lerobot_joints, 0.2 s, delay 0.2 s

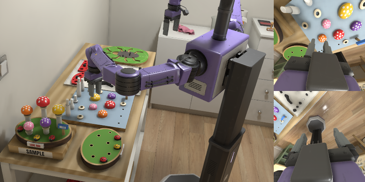R joints 149 43 58 115 99 103 -154, 396 -150 359, 0 0 -100, 0 -100 0, 94. L joints 100 78 75 107 -58 -101 54, 464 384 150, 0 0 -100, -11 -99 0, 31. Torso joints 820. Camera -463 1342 983, 49 -70 -52, -79 -61 8
{"right_j1.pos": 148.5, "right_j2.pos": 42.8, "right_j3.pos": 57.8, "right_j4.pos": 115.4, "right_j5.pos": 98.7, "right_j6.pos": 103.4, "right_j7.pos": -153.6, "right_grip.pos": 100, "left_j1.pos": 99.8, "left_j2.pos": 77.6, "left_j3.pos": 74.7, "left_j4.pos": 107.4, "left_j5.pos": -58.1, "left_j6.pos": -101.3, "left_j7.pos": 54.4, "left_grip.pos": 33, "t1.pos": 820.1}

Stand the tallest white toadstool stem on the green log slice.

{"right_j1.pos": 148.5, "right_j2.pos": 42.8, "right_j3.pos": 57.8, "right_j4.pos": 115.4, "right_j5.pos": 98.8, "right_j6.pos": 103.4, "right_j7.pos": -153.6, "right_grip.pos": 100, "left_j1.pos": 101.6, "left_j2.pos": 60.0, "left_j3.pos": 72.9, "left_j4.pos": 88.6, "left_j5.pos": -53.3, "left_j6.pos": -99.8, "left_j7.pos": 71.6, "left_grip.pos": 33, "t1.pos": 820.1}
